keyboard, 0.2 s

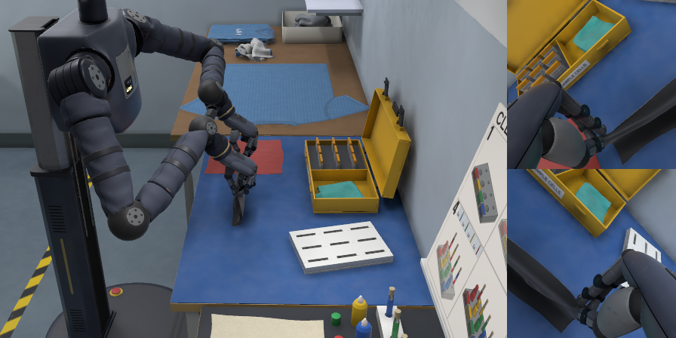R -45 846 1421, -4 100 -1, 99 5 15, 0, tips 15 31 124, 24 45 124, 6 44 124, -10 43 56, -22 42 51. L -40 846 1627, -4 100 0, -99 -4 11, 0, tips 15 -34 124, 24 -46 124, 6 -46 125, -10 -43 56, -22 -42 51. Base. Camera 946, -1 48 88, 100 1 0

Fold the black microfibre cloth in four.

R> d13 f10 j1 L> d13 f10 j1
